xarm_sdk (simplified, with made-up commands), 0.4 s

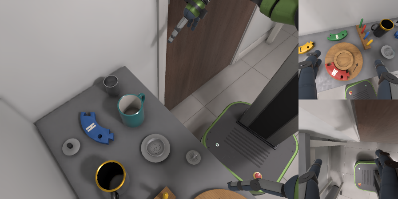R 150 -488 78, 23 -22 -95, -97 -5 -22, 126, tips 0 -75 146, 12 74 147, -12 74 147. L 579 23 222, 52 -21 -83, -42 -90 -4, 126, tips 0 75 145, 12 -74 147, -12 -74 147. Camera 704 -110 690, -34 -37 -86, -69 73 -4
right.set_servo_cartesian([149.6, -488.2, 77.7, -166.7, -13.3, -90.3])
right.set_gripper_position(850)
right.move_thumb(0.0, -74.8, 145.6)
right.move_index(11.5, 73.6, 146.7)
right.move_middle(-11.5, 73.6, 146.7)
left.set_servo_cartesian([579.5, 22.5, 222.2, -177.2, -34.2, -26.8])
left.set_gripper_position(850)
left.move_thumb(0.0, 75.2, 145.4)
left.move_index(11.5, -74.1, 146.5)
left.move_middle(-11.5, -74.1, 146.5)

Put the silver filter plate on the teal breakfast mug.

right.set_servo_cartesian([149.9, -488.0, 27.6, -166.6, -13.3, -90.3])
left.set_servo_cartesian([580.0, 22.1, 171.5, -177.2, -34.2, -26.8])
